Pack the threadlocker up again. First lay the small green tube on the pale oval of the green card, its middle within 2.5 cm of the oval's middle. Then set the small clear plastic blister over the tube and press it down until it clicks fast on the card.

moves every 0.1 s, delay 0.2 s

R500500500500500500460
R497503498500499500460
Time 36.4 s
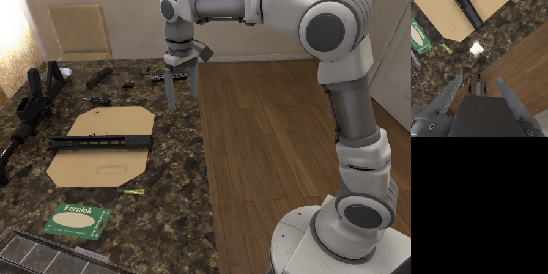C540 R484601412500600500564500577078e550530358

R493508495500497501462
R483517489501492502500
R474526483501487504500
R466533478501484505500
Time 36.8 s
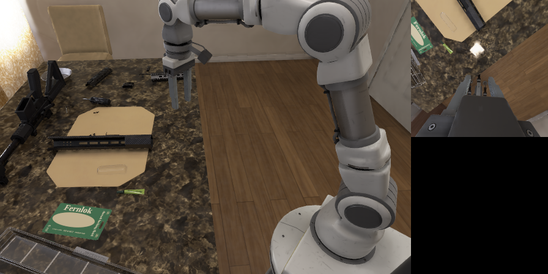C540 R481604410499600500561501580032e549530358

R463537476502483505500
R460538475502482505500
R460539474502482505500
R461539475501482506500
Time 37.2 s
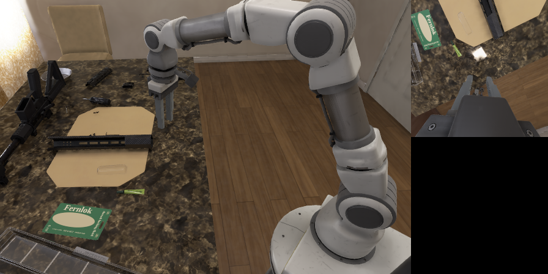C540 R464620399491600501538502593032e543533358

R461539474502482506500
R462540475502482506500
R463542475502482506500
R466544477501482506500
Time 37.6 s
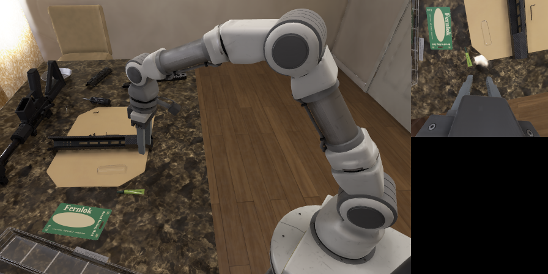C540 R449636389484599501514502599032e534539359

R469545480501483505500
R477542485501487504500
R487535492501492503500
R496522497
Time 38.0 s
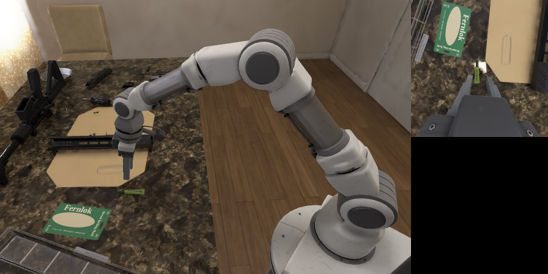C540 R438653382478598498493500600032e524548362

R499511500
hold
hold
hold
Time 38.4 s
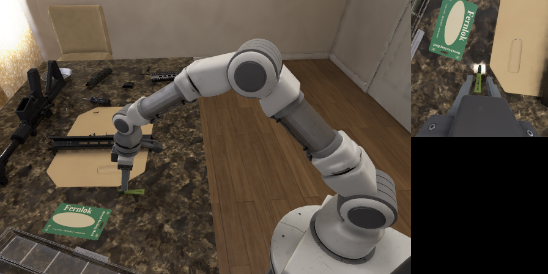C540 R437657382477597498491500600032e522551362

R500507500500500500497
R500515499
R500521499
R500520499
R500516500
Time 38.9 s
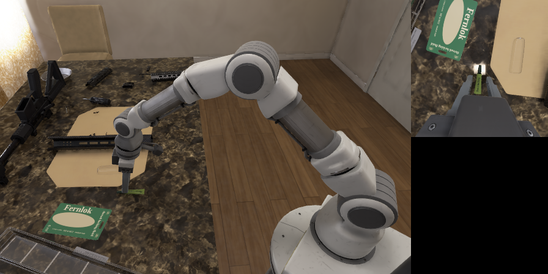C540 R437662381477597498491500600032e520553363

R500512500
R500508500500500500497
R500504500
R500502500500500500497
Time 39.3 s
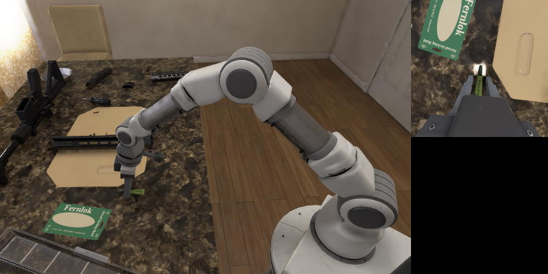C540 R437668381477597498491500600026e518555364

hold
R500500500500500500497
hold
R500500500500500500497
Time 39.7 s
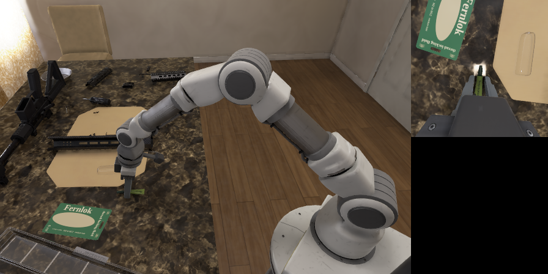C540 R437668381477597498491500600020e518555364

hold
R500500500500500500497
hold
R500500500500500500497
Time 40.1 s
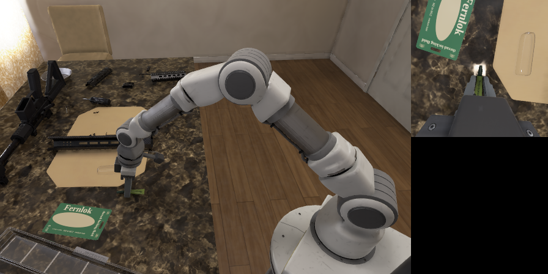C540 R437668381477597498491500600014e518555364

hold
R500494500500500500497
R499486500500501500500
R491475495500503500497
R481468488500505500500
R467472478500507500500
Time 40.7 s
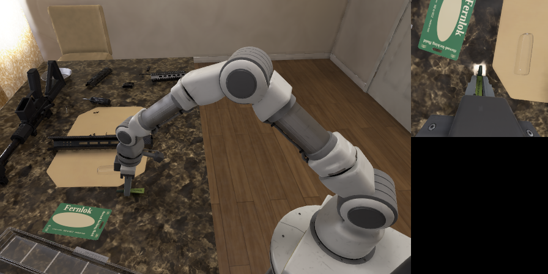C540 R437664381477597498492500600014e519553363

R458482472500508500500
R451493467500508500500
R450497466500508500500
R450502466500508500500
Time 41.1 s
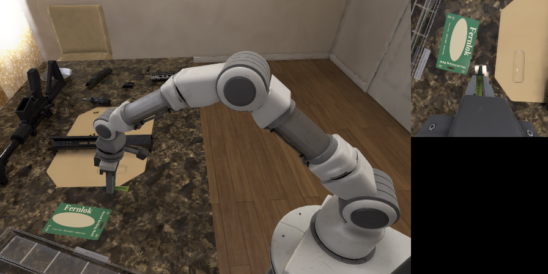C540 R421655371478597501503500600014e512559354

R452508469500508500500
R465516477500506501500
R480521487
R492516496
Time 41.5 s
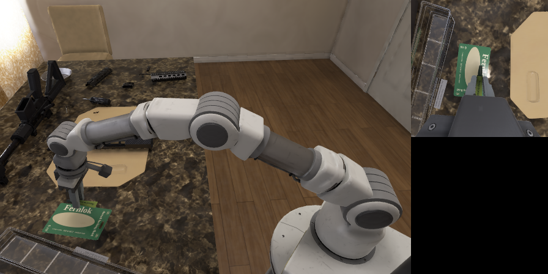C540 R405657360479598503512500599014e500578346

R496508499
hold
hold
hold
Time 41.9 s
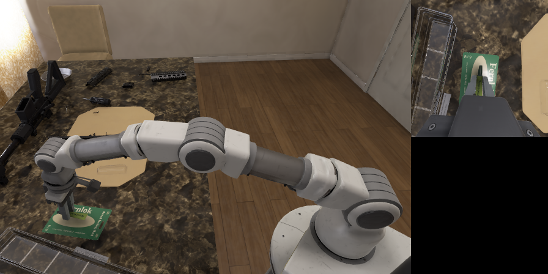C540 R401662358478597503514500599014e499583346

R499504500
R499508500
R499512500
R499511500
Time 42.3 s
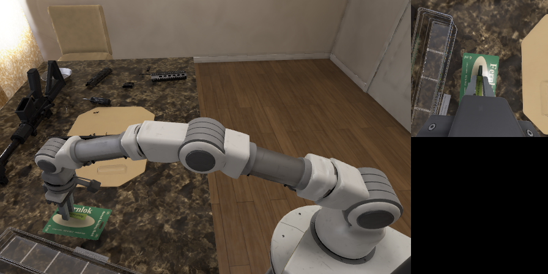C540 R401664358477597503514500599014e498584346

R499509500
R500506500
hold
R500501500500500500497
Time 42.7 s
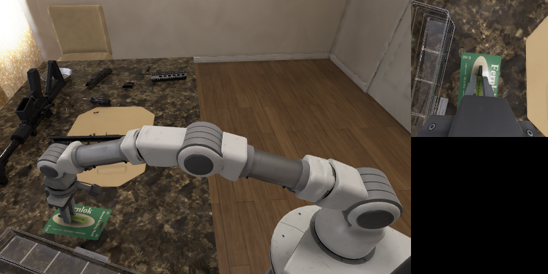C540 R401667358477597503514500599011e498586346

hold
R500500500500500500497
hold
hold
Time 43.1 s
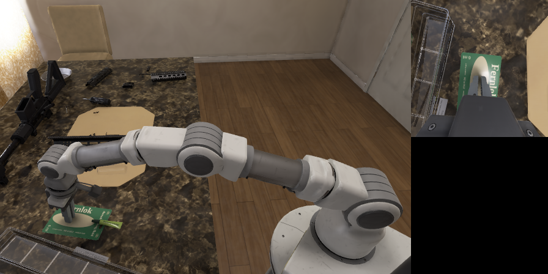C540 R401667358477597503514500599000e498586346

R500499500500500500533
R500493500
R503485500
R516477498
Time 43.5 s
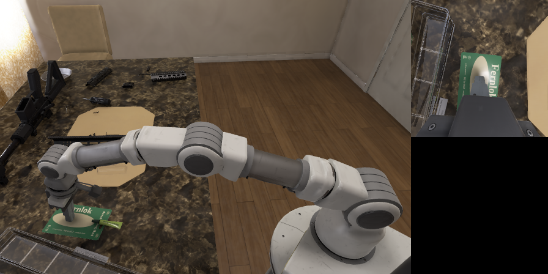C540 R401667358477597503514500599013e498585346

R531474496
R546481494500499500500
R552491494
R547498495
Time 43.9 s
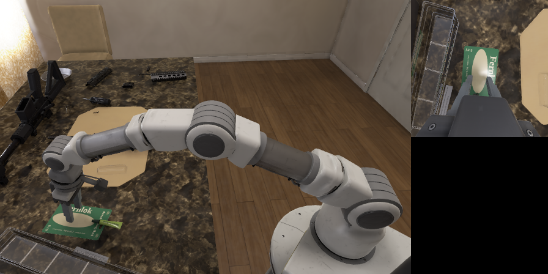C540 R411658356477597503513500599033e506566345

R536500496
R520501497
R508501499
R502501499
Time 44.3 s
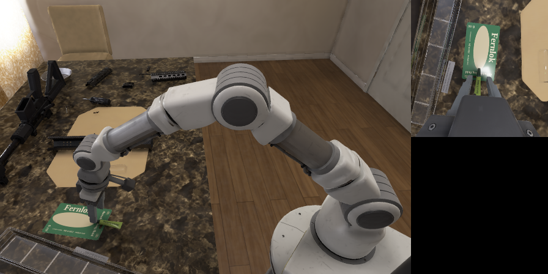C540 R426657354477597503513500599033e514553344

hold
hold
R500500500
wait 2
R500507500500499500497
R500514500
